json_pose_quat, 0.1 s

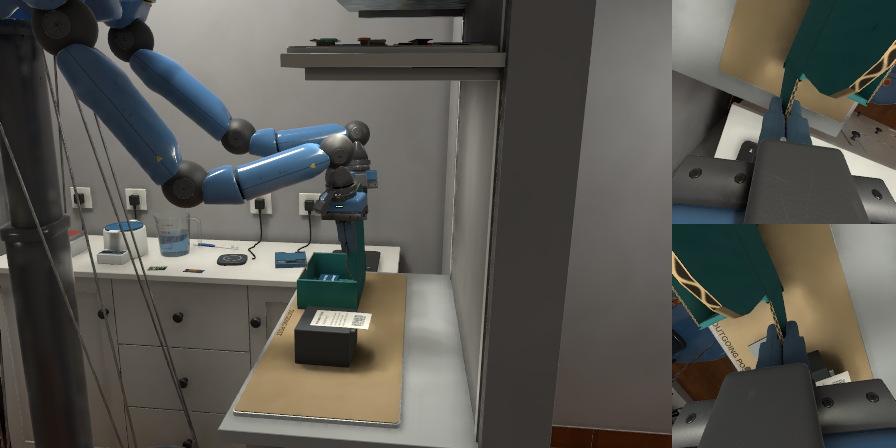R 622 -125 186, 13 16 -98, 91 -42 6, 6. L 678 160 186, 5 -20 -98, -100 -4 -4, 6. Base. Camera 522 -1387 562, 5 97 -25, 100 -6 0
{"right": {"position": [0.622, -0.125, 0.186], "rotation": [0.032, -0.836, -0.539, -0.100], "gripper": 0.006}, "left": {"position": [0.678, 0.160, 0.186], "rotation": [0.054, 0.717, -0.689, 0.089], "gripper": 0.006}, "base": [0.000, 0.000, 0.000]}

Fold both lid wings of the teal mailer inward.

{"right": {"position": [0.613, -0.121, 0.185], "rotation": [0.019, -0.876, -0.468, -0.116], "gripper": 0.000}, "left": {"position": [0.668, 0.160, 0.184], "rotation": [0.042, 0.767, -0.631, 0.110], "gripper": 0.000}}
